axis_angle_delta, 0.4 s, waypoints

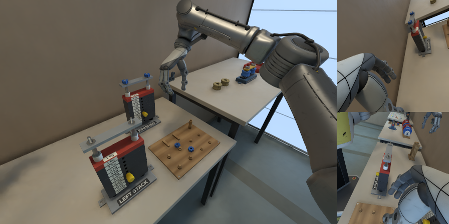R 625 -142 318, -31 -15 -94, -27 96 -7, 41, tips 14 22 134, 25 79 135, 7 80 135, -11 44 72. L 535 419 372, -1 0 -100, -91 42 0, 62, tips 12 -12 134, 26 -90 135, 7 -90 135, -11 -43 71. Base. Head -11 36. Camera 141 -15 572, 79 -15 -59, -19 -98 0

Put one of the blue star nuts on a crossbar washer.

right position: 0.3 0.0 -16.3; rotation: 0.82 0.08 -0.56 0.1; gripper: 4.1; thumb: 0.0 0.0 0.0; middle: 0.0 0.0 0.0; ring: 0.0 0.0 0.1
left position: 0.1 0.0 0.0; rotation: -0.09 -0.99 -0.06 0.1; gripper: 6.1; thumb: -0.1 0.0 0.0; index: 0.0 0.0 0.0; middle: 0.0 -0.1 0.0; ring: 0.0 0.0 0.0
base: 0.0 0.0 0.0
